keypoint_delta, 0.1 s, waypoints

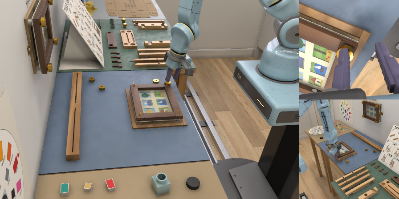R 109 578 1003, -20 98 1, 73 15 67, 34. Base. Camera 640, 3 56 83, 100 -6 0

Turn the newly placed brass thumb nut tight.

R487504489502501500502500500 B500500500
